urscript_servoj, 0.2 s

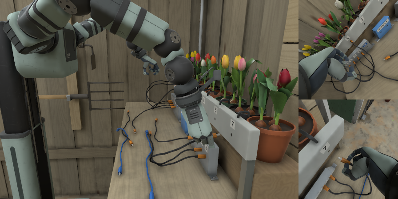R joints 116 45 33 79 42 -8 50, 591 -396 954, 42 49 -77, 1 -84 -54, 1, tips 14 31 90, 16 51 91, 5 38 52, -8 36 46. L joints 132 52 45 126 54 20 -23, 480 239 1032, 0 0 -100, -100 -1 0, 12, tips 14 -22 90, 14 -57 91, 6 -37 63, -8 -34 55. Torso joints 799. Base. Camera 405 -891 1198, 5 96 -26, 100 -6 -1
servoj([2.0280, 0.7905, 0.5676, 1.3830, 0.7360, -0.1322, 0.8697]) # right
rq_move(253) # right
set_thumb([0.014, 0.031, 0.090]) # right
set_index([0.016, 0.051, 0.091]) # right
set_middle([0.005, 0.038, 0.052]) # right
set_ring([-0.008, 0.036, 0.046]) # right
servoj([2.3107, 0.8991, 0.7903, 2.1995, 0.9383, 0.3481, -0.4026]) # left
rq_move(217) # left
set_thumb([0.014, -0.022, 0.090]) # left
set_index([0.014, -0.057, 0.091]) # left
set_middle([0.006, -0.037, 0.063]) # left
set_ring([-0.008, -0.034, 0.055]) # left
set_torso([0.799])
set_base([0.000, 0.000, 0.0000])

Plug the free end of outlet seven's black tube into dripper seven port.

servoj([1.9955, 0.7151, 0.5701, 1.2790, 0.7907, -0.2283, 0.8908]) # right
rq_move(255) # right
set_thumb([0.016, 0.042, 0.084]) # right
set_index([0.017, 0.041, 0.085]) # right
set_middle([0.005, 0.038, 0.053]) # right
set_ring([-0.008, 0.037, 0.046]) # right
servoj([2.3094, 0.8995, 0.7899, 2.1970, 0.9367, 0.3475, -0.4051]) # left
rq_move(216) # left
set_index([0.014, -0.058, 0.091]) # left
